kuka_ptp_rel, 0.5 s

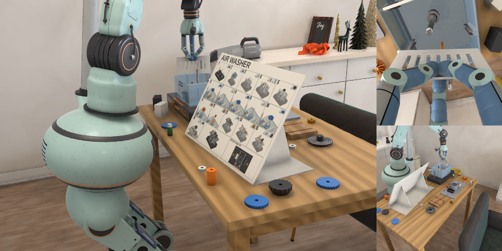R joints -44 13 108 -7 51 -87, 317 309 212, 1 3 -100, -70 72 1, 1, tips 0 -8 146, 6 3 146, -9 5 147. Torso joints 259. Base. Camera -190 -1205 496, 28 90 -34, 95 -31 -4

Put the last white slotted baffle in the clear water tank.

PTP_REL {A1 -0.39, A2 0.81, A3 1.26, A4 -1.27, A5 -2.49, A6 0.50}
GRIP(0.0)
